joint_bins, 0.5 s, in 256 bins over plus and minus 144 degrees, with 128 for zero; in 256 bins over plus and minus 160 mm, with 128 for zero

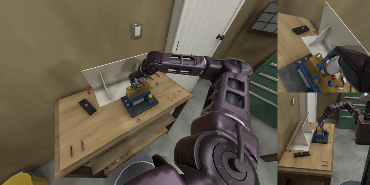R joints 101 74 -97 125 75 -62 36, 452 -228 181, -2 0 -100, 94 33 -2, 4, tips 13 27 105, 13 51 106, 6 37 56, -8 35 50, -18 34 45. Torso joints 661. Base. Head -32 47. Camera 118 -45 541, 58 -36 -73, -53 -85 0

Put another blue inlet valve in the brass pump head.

128 128 128 128 128 128 128 0 128 128 128 128 128 128 128 128 128 128 128 128 128 128 128 128 128 128 128 128 128
